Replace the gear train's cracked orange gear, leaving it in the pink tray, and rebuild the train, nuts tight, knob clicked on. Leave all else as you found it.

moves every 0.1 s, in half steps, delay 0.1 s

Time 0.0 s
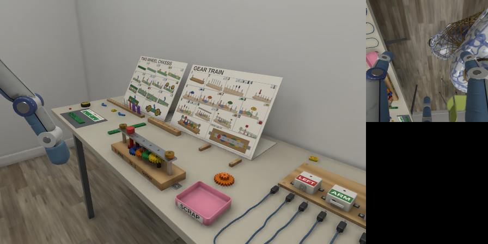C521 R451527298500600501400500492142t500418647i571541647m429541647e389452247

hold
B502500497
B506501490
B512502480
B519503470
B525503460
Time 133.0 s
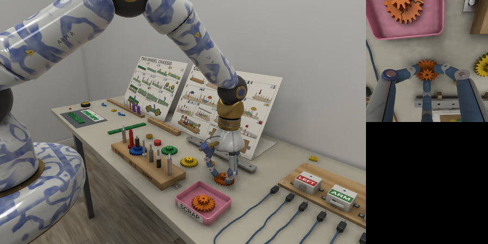C521 R533597394500600500481500598032t500477647i521512646m479512647e476483368

Rt500505500i496498500m505497500
Rt500501500i496498500m500499500
Ri496498500
Rt500504498i497498498m505497497
Rt500508497i494496497m510495496
Rt500510496i492495495m512494495
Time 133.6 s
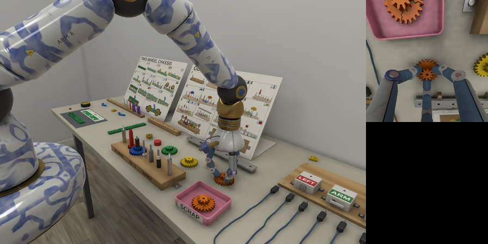C521 R533597394500600500481500598027t500479647i517510647m481511647e476482368

Rt500507498i494496497m509495497
R500492500i493497497m508494497
R500474500
R500452500t500507497
R500430500
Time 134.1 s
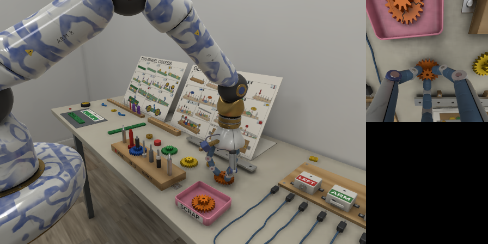C521 R533594394500600500481500598025t500480647i517510646m482511647e475481368

R500420500
R500428500t500507497i493496497m510493495
R494444503t500508496i491495496m511492494
R477462512t500509496i490494495m512492493
R453476524m512492494
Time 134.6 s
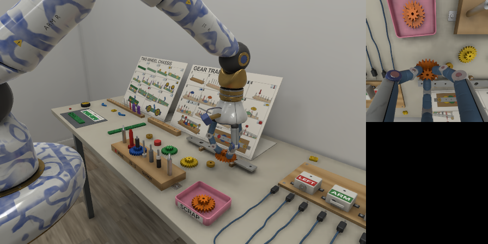C521 R532576395500600500481500598024t500481647i517510646m482510647e469472366

R432488536
R418494544
R411496545
R408498545
R407500547
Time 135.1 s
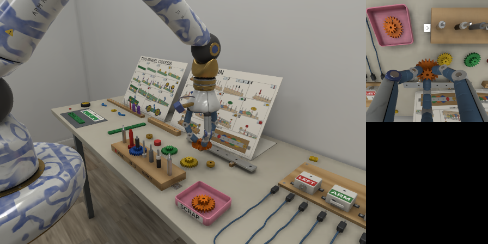C521 R514573404501600500481500598024t500481646i517510646m483510647e458463369

R407500547
R410498546
R411498545
R416500543
R430502535
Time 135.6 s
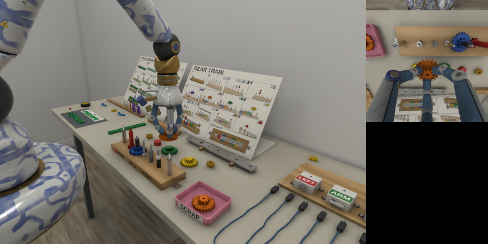C521 R489573417501600500481500598024t500481646i517510646m483510647e446457374

R450506526
R470504515
R487502506
Ri489496495
hold
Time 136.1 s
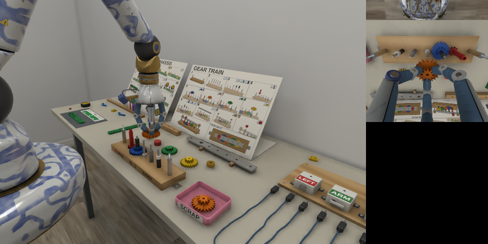C521 R477574423500600500481500598024t500481646i517510646m483510647e441455377

hold
R498500499
R496500495500502500500
R492500493500506500500
R492500493500506500500
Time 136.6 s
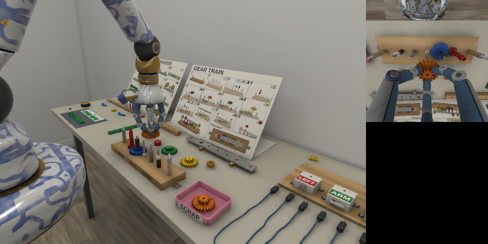C521 R476574423500600500481500598024t500481646i517510646m482510647e441455376

R492502493500506500500
R492502490500506500500
R492500490500506500500
R492500493
R492502493500504500500
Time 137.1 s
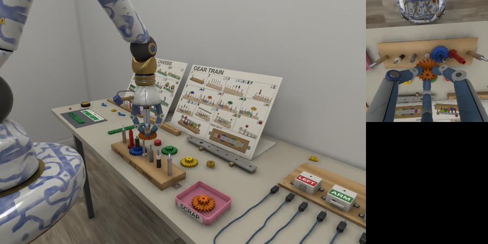C521 R474574421500600500487500599024t500481646i517510646m482510647e439454376

R492502493500506500500
R492500493499506502500
R491500492499506502500
R492504493500504500500
R496506495500502500500
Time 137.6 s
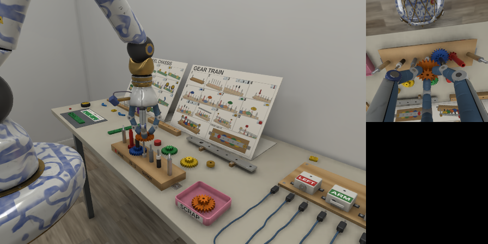C521 R472575419500600500491500600024t500481646i517510646m482510647e438453375

R498508499500502500500
R500510500i490494495m512493494
R500510500
R500510500
R500510500
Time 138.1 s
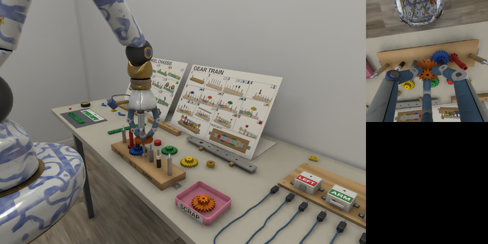C521 R471577418500600500493500600024t500481646i517510646m483510647e439454376

R500510500
R500510500
R500510500
R499510497
R499510497
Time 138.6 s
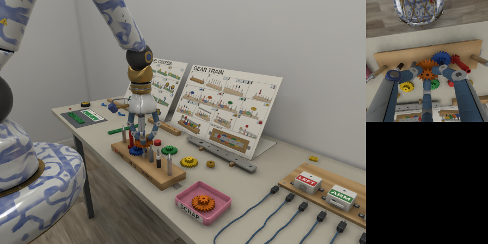C521 R471580419500600500493500600024t500481646i517510646m483510647e440455377

R500510500
R502510501
R500510500
R500510500i490496495
R500510500
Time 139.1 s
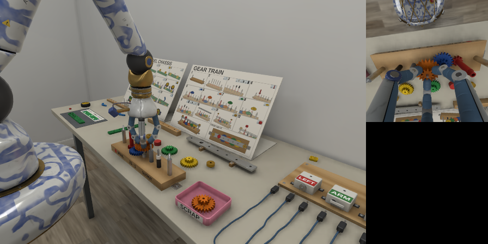C521 R471583418500600500493500600024t500481646i517510646m483510647e442456379

R499510502
R499510502
R500510500
R501510498
R500510500
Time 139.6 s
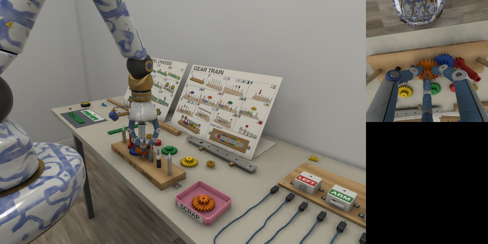C521 R471586418500600500494500600024t500481646i517510646m483510647e443458380

R500510500
R500510500
R500508500
hold
hold
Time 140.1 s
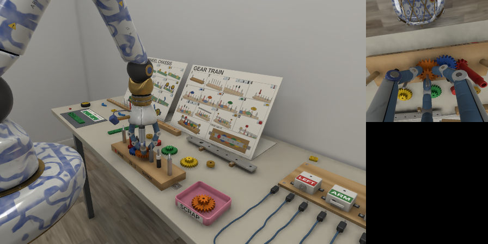C521 R471588418500600500493500600024t500481646i517510646m483510647e445459382

Rt500505498i494498498m507495497
R500500500t500501500i499500500m501500500
Rt500499500i501500500m499500500
Rt500498500i501501500m499501500
R500500500t500498500i502501500m498501500
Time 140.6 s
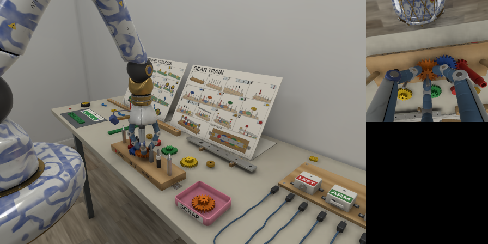C521 R471588418500600500493500600027t500479647i519511646m482511647e445459382

R500496500t500497500m498501500
R501482498t500496500i503502500m496502500
R501466498i502501500
R500454500
R500450500t500499500m499500500
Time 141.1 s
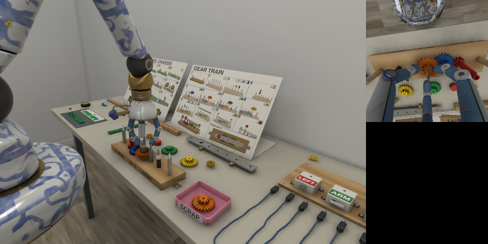C521 R471585418500600500494500600034t500475647i521512646m478513647e443457379

R506460494500496500500
R514474485500490500500
R525490473500486500500
R531502463499484502500
R525514470499488502500
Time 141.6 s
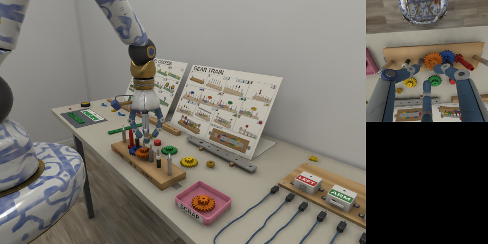C521 R474576415500600500487500599036t500474647i522512646m477513647e439453373

R514522485500492500500
R505516496
R501504498
hold
hold
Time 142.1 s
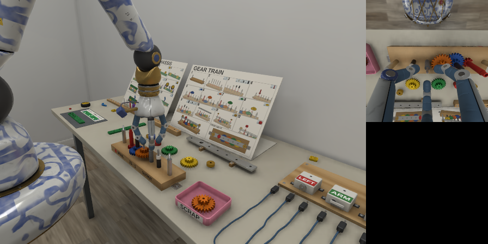C521 R478579411500600500480500598036t500474647i522512646m477513647e442455373

R500518500t500503500i498499501m503498500
R500536500t500502499i499499500m503498499
R500538500t500506498i494497498m507496497
R498528499t500501500i499500500m501500500
R498514499t500502500i496498499m503498499
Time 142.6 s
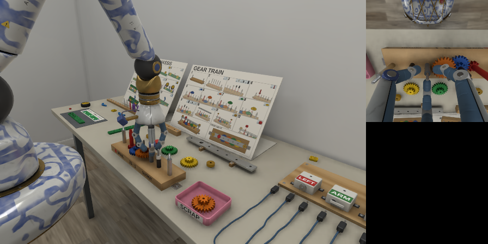C521 R478586411500600500480500598027t500478645i518511646m482510645e446457375

Rt500500501i500500501m499500501
Rt500501500i498499500m501499500
Rt500504499i495497498m505497498
Rt500501500i499499500m501500500
Ri500500501m499501501
Rt500503501i499499502m503498502
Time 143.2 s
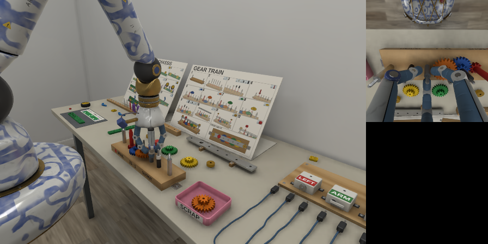C521 R478587411500600500480500598021t500481646i515509645m484509645e447458376

Ri497498501m502499501
Rt500504500i496497500m504498500
Rt500505500i495497500m505497500
Rt500501500i498499499m501499500
Rt500504498i494497497m505497497
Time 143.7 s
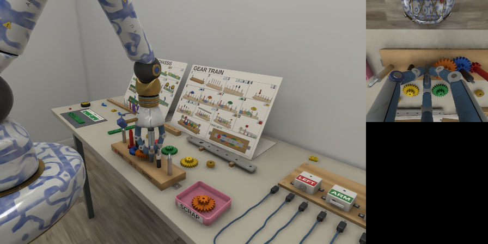C521 R478587411500600500480500598012t500486647i512506647m488507647e447458376

Rt500507496i490495494m509495494
Rt500508496i489494494m510494494
R500498500
R502486501
R502472501
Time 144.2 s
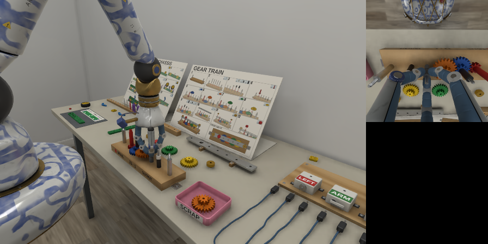C521 R478586411500600500480500598009t500487645i510505646m489506646e447458376

R500464500
R500462500
R500462500
R499462502
R497470510
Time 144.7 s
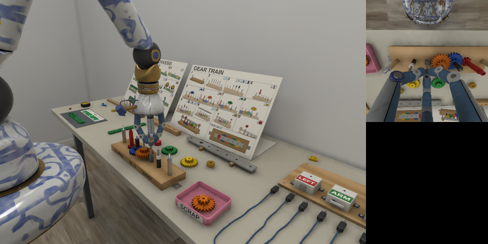C521 R478577411500600500480500598009t500487645i510505646m489506646e441454372

R493480519
R487490534
R481498544
R484508539
R491516523
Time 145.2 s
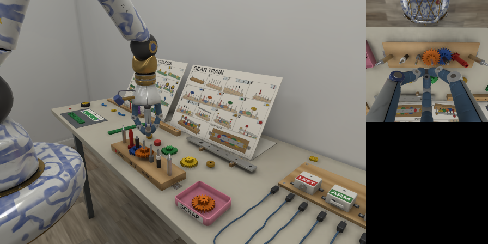C521 R474573419500600500480500598009t500487645i510505646m489506646e439453373

R495512509
hold
R500500500
hold
hold
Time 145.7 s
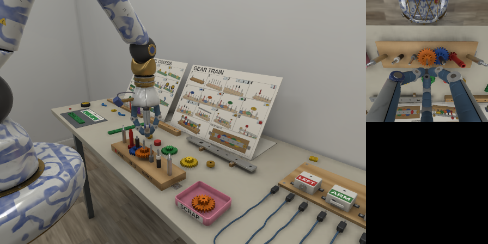C521 R474575421500600500480500598009t500487645i510505646m489506646e440455376

hold
R497500498
R494500494
R492502493
R492502493
R492502493
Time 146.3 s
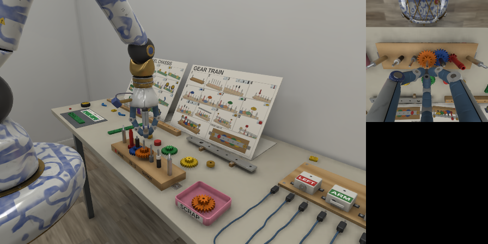C521 R472576420500600500480500598009t500487645i510505646m489506646e439454375

R491502495
R493504496
R497508498
R498510499
R500512500
